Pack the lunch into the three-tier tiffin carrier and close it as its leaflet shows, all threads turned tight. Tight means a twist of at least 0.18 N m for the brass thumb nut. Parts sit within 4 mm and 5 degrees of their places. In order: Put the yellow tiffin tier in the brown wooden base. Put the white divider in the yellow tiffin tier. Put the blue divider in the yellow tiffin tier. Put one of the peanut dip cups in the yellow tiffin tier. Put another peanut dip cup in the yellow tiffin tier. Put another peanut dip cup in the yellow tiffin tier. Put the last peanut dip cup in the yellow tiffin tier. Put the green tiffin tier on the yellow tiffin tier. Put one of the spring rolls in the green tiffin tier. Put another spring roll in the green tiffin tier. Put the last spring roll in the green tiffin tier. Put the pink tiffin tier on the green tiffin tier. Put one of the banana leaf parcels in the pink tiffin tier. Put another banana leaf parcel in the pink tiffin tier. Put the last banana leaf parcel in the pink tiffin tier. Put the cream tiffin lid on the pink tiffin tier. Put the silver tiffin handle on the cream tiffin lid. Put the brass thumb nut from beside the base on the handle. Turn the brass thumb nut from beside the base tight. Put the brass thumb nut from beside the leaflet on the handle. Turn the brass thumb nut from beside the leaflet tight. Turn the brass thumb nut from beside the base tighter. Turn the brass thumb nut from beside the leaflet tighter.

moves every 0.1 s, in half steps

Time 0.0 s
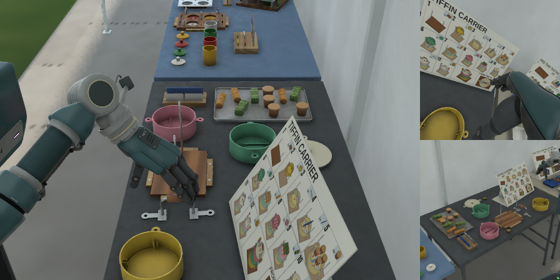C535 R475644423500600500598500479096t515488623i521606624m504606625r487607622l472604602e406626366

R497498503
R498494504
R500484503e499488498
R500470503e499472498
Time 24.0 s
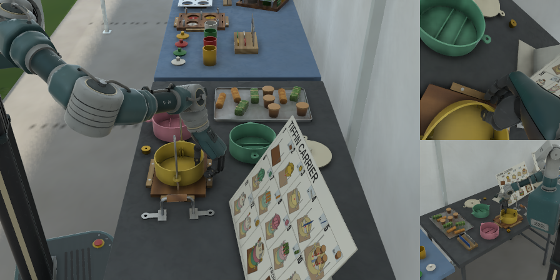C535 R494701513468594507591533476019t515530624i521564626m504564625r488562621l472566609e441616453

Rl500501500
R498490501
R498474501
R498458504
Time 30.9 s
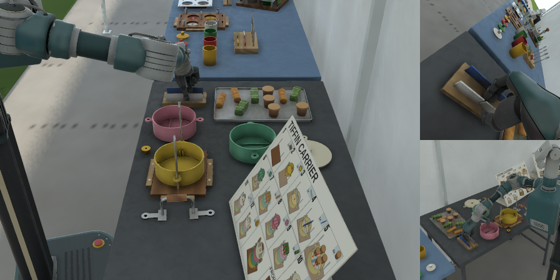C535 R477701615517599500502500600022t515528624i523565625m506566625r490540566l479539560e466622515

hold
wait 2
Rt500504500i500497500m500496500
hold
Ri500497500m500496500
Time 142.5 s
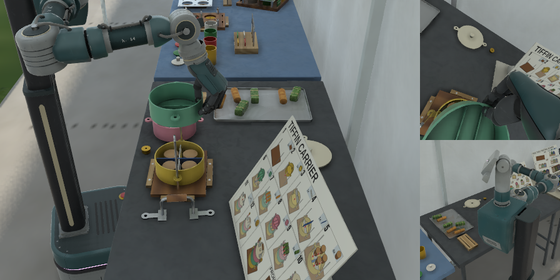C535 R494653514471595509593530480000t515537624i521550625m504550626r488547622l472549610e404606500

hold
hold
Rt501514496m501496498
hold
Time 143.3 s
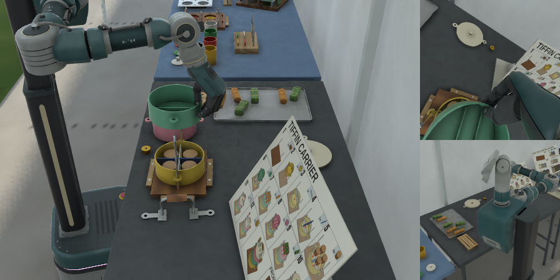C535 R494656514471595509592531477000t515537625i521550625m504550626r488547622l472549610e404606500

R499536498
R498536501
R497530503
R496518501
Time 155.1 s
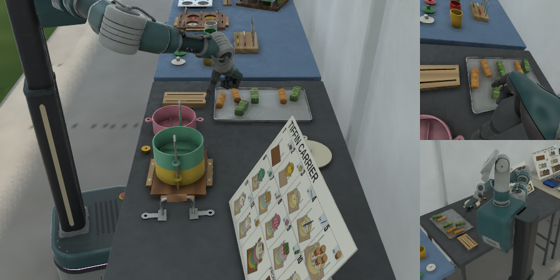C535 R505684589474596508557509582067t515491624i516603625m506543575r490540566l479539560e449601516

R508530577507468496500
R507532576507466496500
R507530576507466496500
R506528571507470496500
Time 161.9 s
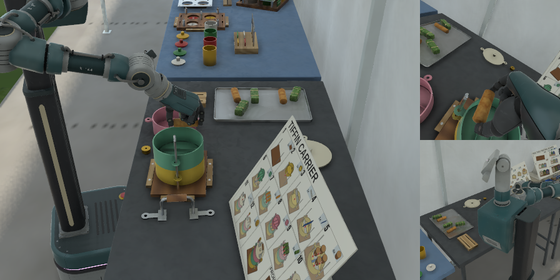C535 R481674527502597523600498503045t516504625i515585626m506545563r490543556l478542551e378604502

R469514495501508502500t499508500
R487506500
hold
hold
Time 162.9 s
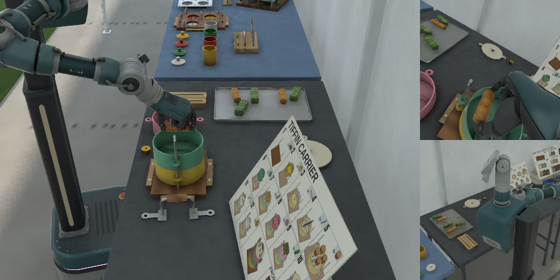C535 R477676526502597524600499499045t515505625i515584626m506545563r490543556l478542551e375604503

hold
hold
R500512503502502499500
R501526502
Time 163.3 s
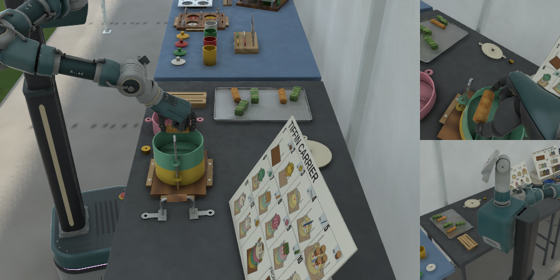C535 R477678526502597525600498498045t515505625i515584626m506545563r490543556l478542551e375604503

R501538502
R501544502
R500542503
R500536503e513510497
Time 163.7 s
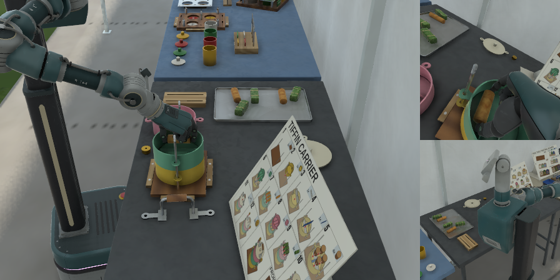C535 R478687526502597525600498498045t515505625i515584626m506545563r490543556l478542551e379605502

R500526503
R498518504
R498510504
R500504503
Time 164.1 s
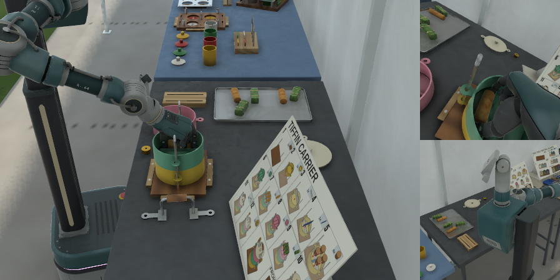C535 R478690526502597525600498498045t515505625i515584626m506545563r490543556l478542551e381606502

hold
hold
Rt500507500i500494499
Rt500502500i500498500
Rt500499500i500501500
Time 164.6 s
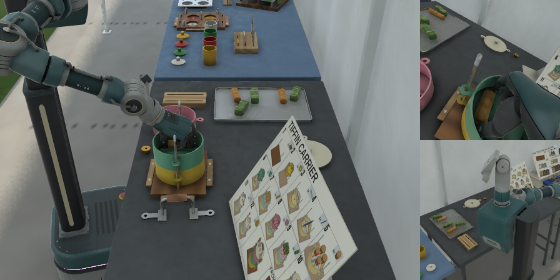C535 R478691526502597525600498498046t515504625i515584625m506545563r490543556l478542551e381606502

Rt500499500i500501500
Rt500498500i500502500
Rt500498500i500502500
Rt500494500i500507500m500500502r500499501l500499501
Rt500491500i500511500m500499506r500500503l500500503
Rt500493500r500499504l500499504
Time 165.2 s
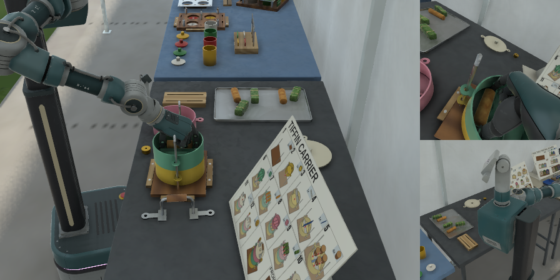C535 R478690526502597525600498498059t515495625i515595626m506544566r490543558l478541553e381606502

Rt500498500m500500506r500499503l501498506
R500498503m500500506r500497504
R499492498t501499500i500501500m500500506r500498506l501498504
R499484493t500503501i500496501m500500503r500499504
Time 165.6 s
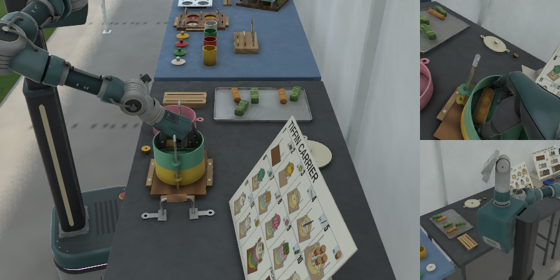C535 R478689525502597525600498498061t515495625i515597626m506543574r490540564l478539559e380606502

R499470496t500508501i500491501m500500497r500501499l501501498
R500458497t500508501i500491501m500500497r500500497l501501497
R501448502502500499500t500496499i500505499m500500501r500500502l500500501
R500438503500496497500t500494498r500500502l500500502e477500507
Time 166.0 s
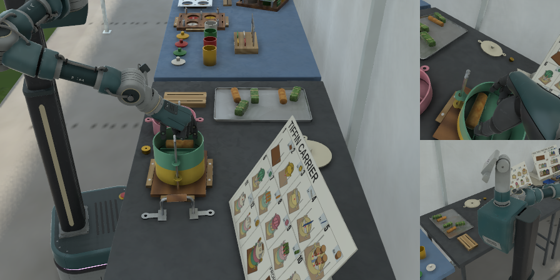C535 R478680524503597525600497498054t515499626i515592627m506543572r490540564l479539558e377604503

R500426503499490496500m500500503r500500502l500500502e475504508
R502416506499484496500r500500501l500500501e477506507
R507412518498476494500e490508503
R513414531495470491500r500500501e500510500
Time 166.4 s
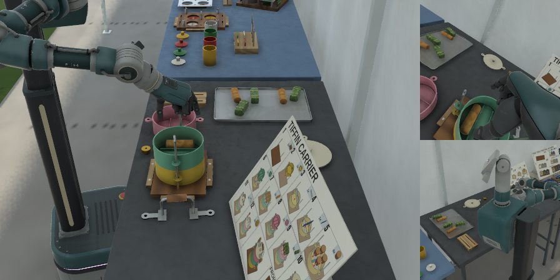C535 R478662526504597523599493513060t515496624i515597626m506544574r490540565l478539560e372605504

R523430554495466491500
R534452577495464491500
R541472591495466491500
R543482597495468491500
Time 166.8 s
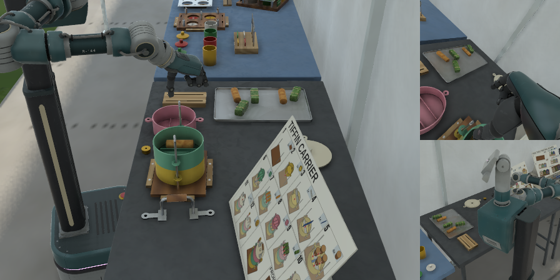C535 R485653542505598520592487538060t515496624i515597626m506544574r490540566l478539560e380605502

R543490600495468491500e578498486
R543494600495470491500e587500491
R543498600496472493500
R540498600496472493500
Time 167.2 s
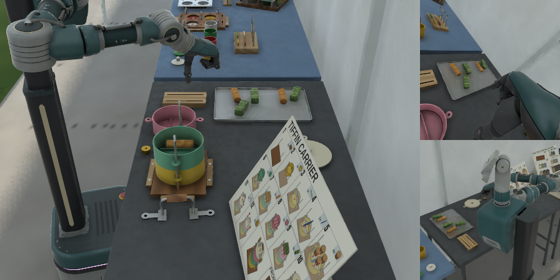C535 R495652563507598518580484558060t515496624i515597626m506544574r490540566l478539560e399604500

R540500600494472492500
R540500600494472492500
R540500600495472494500
R540500600495470494500
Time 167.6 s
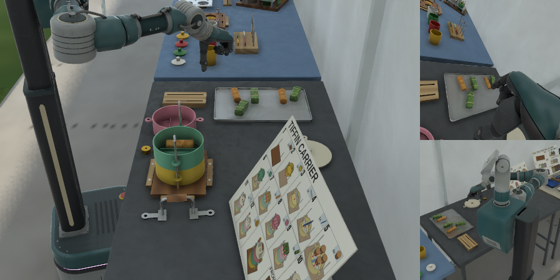C535 R504652584507599515565484574060t515496624i515597626m506544574r490540566l478539560e422601503

R540500600494470492500
R537502600494470492500
R535512596494468492500
R535524594494466492500
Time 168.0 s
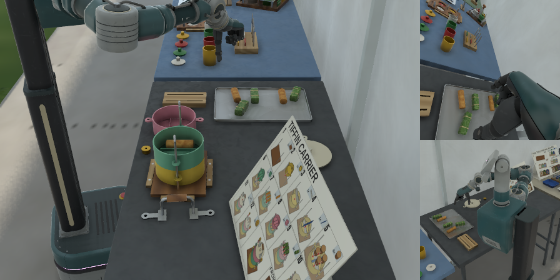C535 R512654605509599512545485588060t515496624i515597626m506544574r490540566l478539560e445600513

R532536583494466492500
R527550575492466494500e574504563
R521564561492464494500e563510562
R516574552492464494500
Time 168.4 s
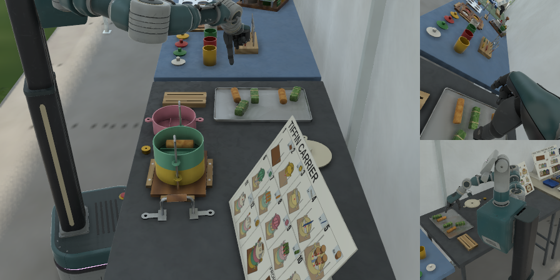C535 R519666620511599508520490598060t515496624i515598626m506544574r490540566l478539560e462601527

R508588538490466495500
R505594525490466495500
R502596514493468495500
R498590507495474497500e515552537
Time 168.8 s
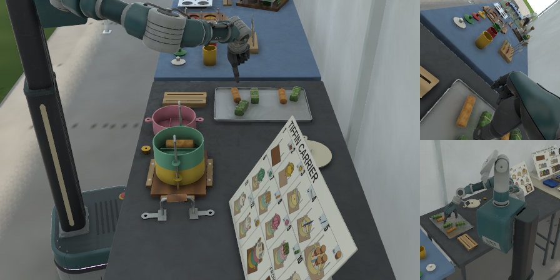C535 R521687624512599505496495600060t515496624i515598626m506544574r490540566l478539560e469612538

R497568503495480497500e511534528
R496544501496486498500
R496522501
hold
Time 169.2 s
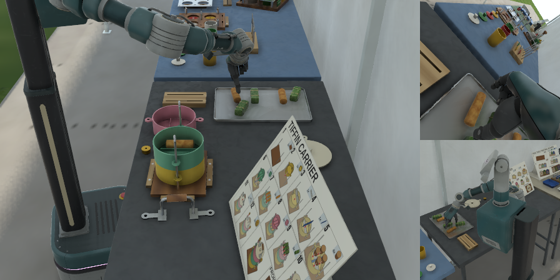C535 R521695624513599504487498599060t515496624i515598626m506544574r490540566l478539560e470618542

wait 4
R496496501
hold
hold
hold
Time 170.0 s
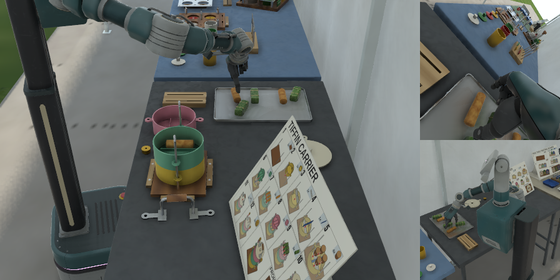C535 R520695624513599504488498599060t515496624i515598626m506544574r490540566l478539560e470617542

R497508503500500497500t500495500i500505499
R495516504
R495520504500500497500
R497520503499502496500
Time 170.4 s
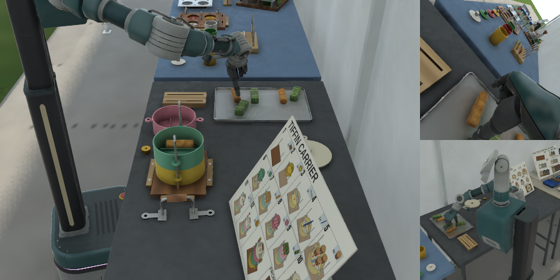C535 R520698625515599504488498599067t515491624i515602625m506544574r490540566l478539560e470619543

R497526503
R494532502
R496534501
R498528501
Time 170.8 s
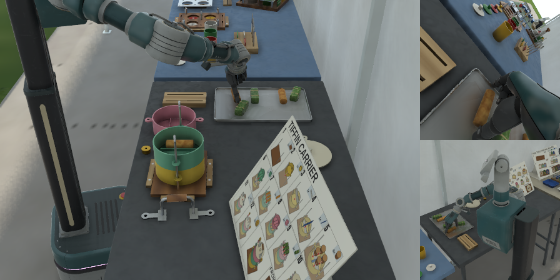C535 R520705625516599503489498599067t515491624i515602625m506544574r490540566l478539560e470622544

R497516503
R497504503
hold
hold
Rt500506501i500492501
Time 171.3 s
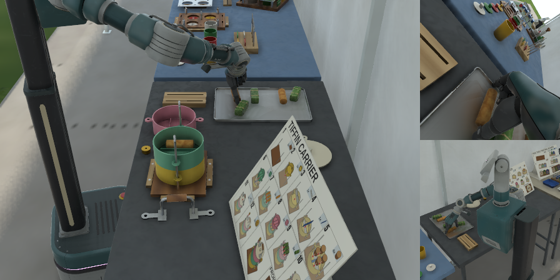C535 R520706625516599504489498599067t515491624i515603624m506544574r490540566l478539560e470624544

hold
Rt500505500
Rt500503499i501494500
Rt500503500i501495500
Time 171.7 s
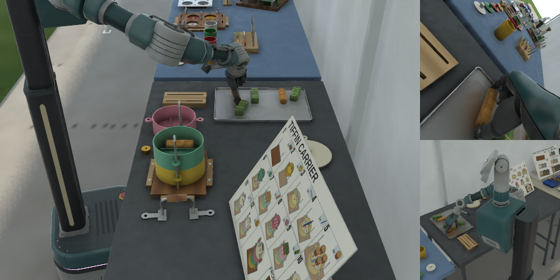C535 R520707625516599504489498599056t515498624i515594625m506544574r490540566l478539560e470624545

Rt500504500i500495500
Ri500498500
Rt500508501i500494501m500500499r500500499l501500499
Rt500511501i500490501m500500497r500500497l501500497
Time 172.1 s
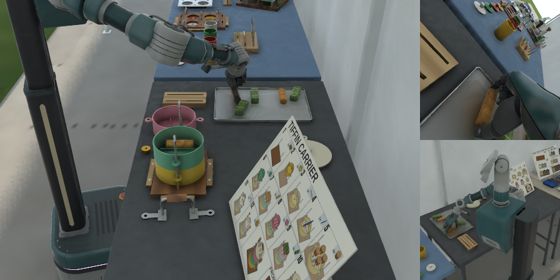C535 R520707625516599503489498599053t515500624i515592625m506544574r490540565l479539559e470624545

hold
Ri500489501m500500497r500500497
Rm500500497r500500497l501500497
Rm500500497
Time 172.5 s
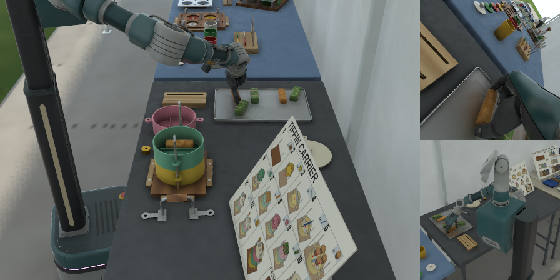C535 R520707625516599504489498599051t515501625i515589626m506544570r490540561l479539556e470624545

Ri501492500m500500497r500500497
R497490500t500510500m500500497r500501497l500500498
R498478501e502486496
R498464501i500492500m500500497r500501498l500501498e505474493
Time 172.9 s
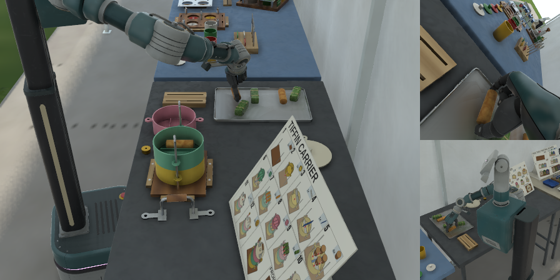C535 R520704625516599504489498599048t515503625i515589626m506544566r490541558l479539553e470622544

R497458503500502500500
R498448501500508500500m500500497r500501498
R498430501500514503500t501509500i501490500m500501498l500501499
R498412501500520503500
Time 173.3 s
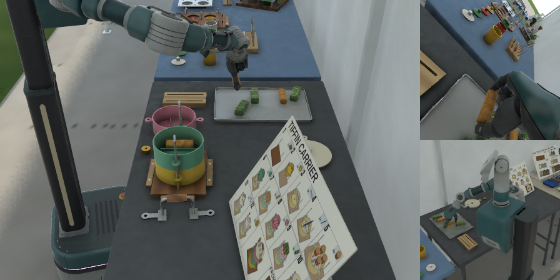C535 R520691625515599503496498600047t515504624i515588626m506544563r490541557l479541552e470615541

R498398501500524503500t501510500i501490500r499501499l500501499e495442478
R497392500501528502500e492436478
R496390495501530502500e488436473
R492396481500532503500
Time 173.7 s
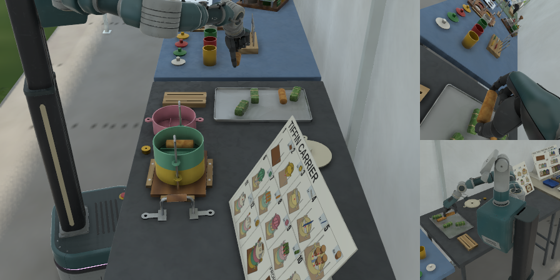C535 R520668624513599501516497599046t516505624i515587626m506545563r490542556l478541551e468601535

R483404459500536503500
R475420437500538503500
R467440421500536503500
R463458410500534503500
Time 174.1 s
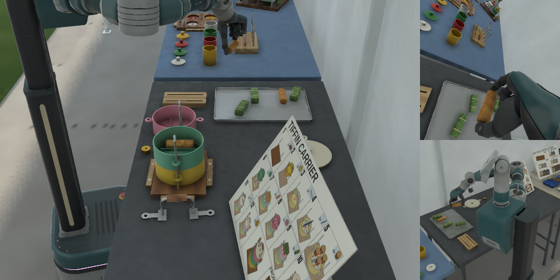C535 R514653609511599498542497591045t516505624i515586626m506545563r490542556l478541551e456594523

R461474405500534503500
R460486403500532503500
R458494402498528501500
R458498402498526501500
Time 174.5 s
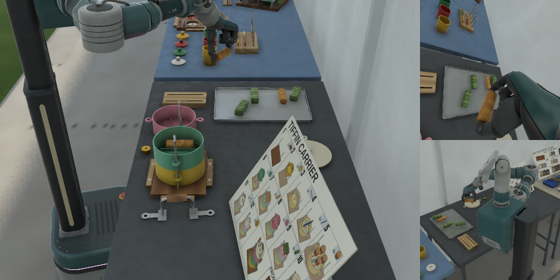C535 R506650587509599495561498579045t516506624i515586626m506545563r490542556l478541551e437598509

R458498402498526501500t499510500i500490500r500501500
R460498400498528501500
R459500399498528501500
R458500402498528501500
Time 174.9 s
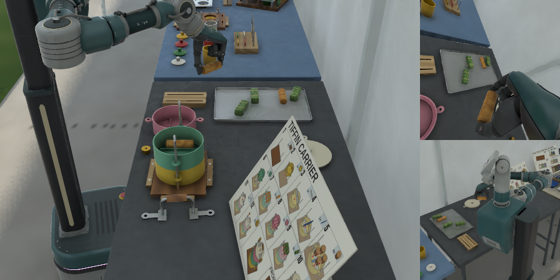C535 R498650565508600494576498564044t515506624i515585626m506545563r490543556l478541551e415603501

R458498402497526503500e406530491
R458498402496526501500
R460500400497528500500
R457504400497528500500
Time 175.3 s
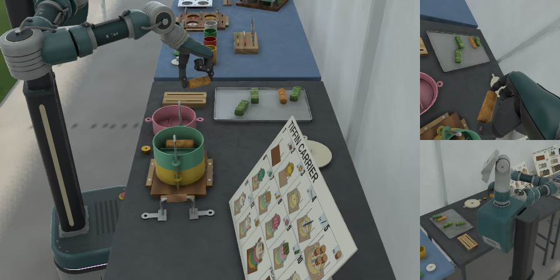C535 R489650543506599491588499548044t514506624i515585626m506545563r490543556l478541551e395609500

R460506400497528500500e421524512
R460514403497530500500e429522516
R462524406497532500500e435516516
R464538415496534501500e445510515
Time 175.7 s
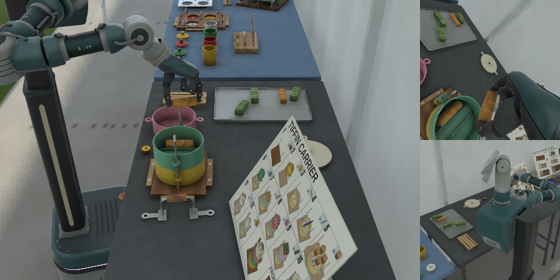C535 R481655521503599488597500526044t514506624i515585626m506545563r490543556l478541551e378613503

R472550430494534500500e456510513
R479564450496530498500e471510512
R486574468496528498500e484514509
R492570481496524498500t502510500e494514505
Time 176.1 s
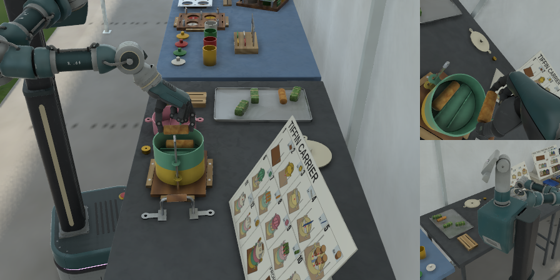C535 R477669511501599486600499504044t514506624i515585626m506545563r490543556l478541551e371616506

R498556494496516498500e501512502
R500534503497508500500e503510500
R501514504
R500502503
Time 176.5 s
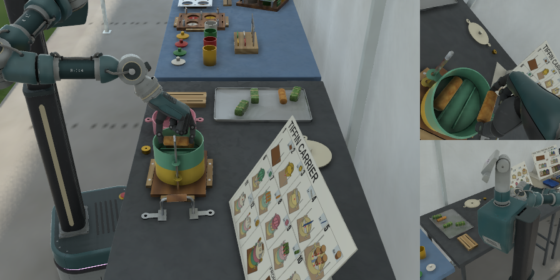C535 R477675510500599485600499498043t516506624i515585626m506545563r490543556l478541551e371618506

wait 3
Rt500509500
R500498503500502500500
R501500502
R503500503
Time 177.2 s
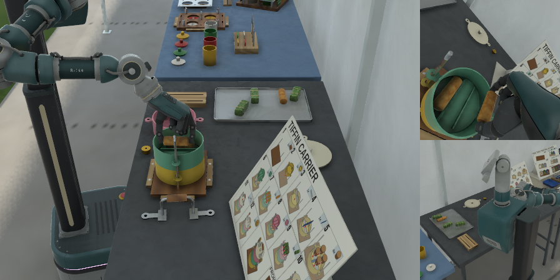C535 R477675510500599485600499498043t516506624i515585626m506545563r490543556l478541551e371618506

hold
hold
hold
R500512506500498497500
R501526507
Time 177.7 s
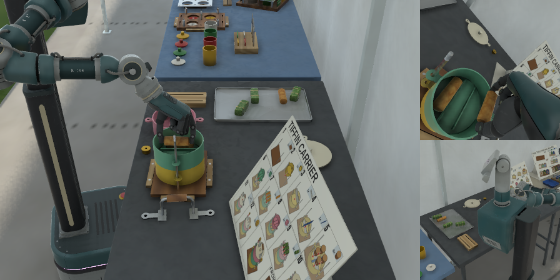C535 R477676511501599485600499498043t516506624i515585626m506545563r490543556l478541551e371618506

R500538506502498499500t499509500
R500542503502498499500e504512502
R500542503e504516502
R500536503
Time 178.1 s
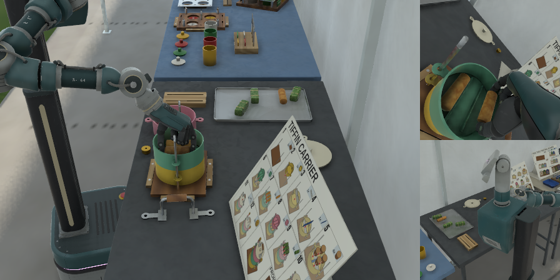C535 R477685511502599486600498499043t515506624i515585626m506545563r490543556l478541551e372620506

R500528503
R500520503
hold
R498502501
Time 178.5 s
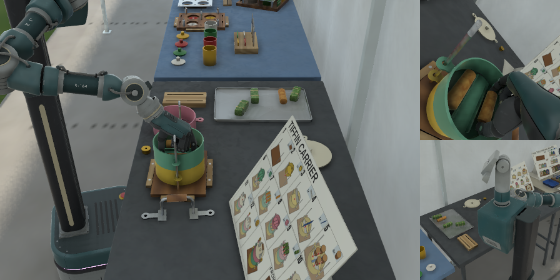C535 R477690511502599486600498499043t515507624i515585626m506545563r490543556l478541551e373621506

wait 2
R500500503t500507500i500493500
Rt500502500i500498500
Rt500499500i500501500
Rt500499500i500501500
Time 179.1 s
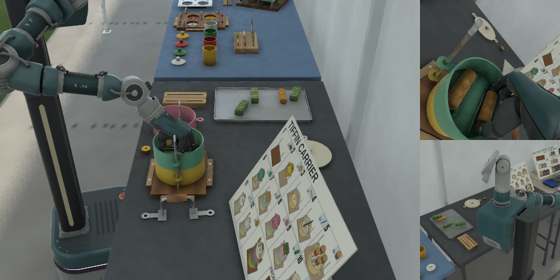C535 R477690511502599486600498499045t515505624i515586626m506545563r490543556l478541551e373621506

Rt500498500i500502500
Rt500498500i500502500
Rt500494500i500506500m500500502r500499501l500499501
Rt500491500i500510500m500499506r500498504l500499504
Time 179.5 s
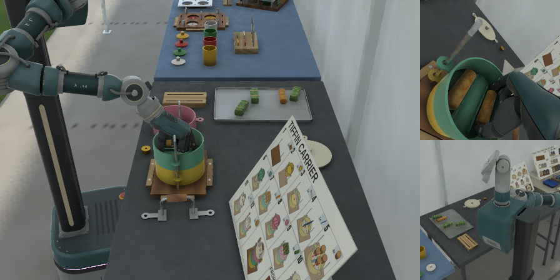C535 R477690511502599486600498499052t515501624i515591626m506545564r490542557l478541552e373621506

Rm500500506r500499504l500499503
Rt500497500m500500506r500499507l501499506
R500498503m500500506
R499492508t501498500r500499505l501499504
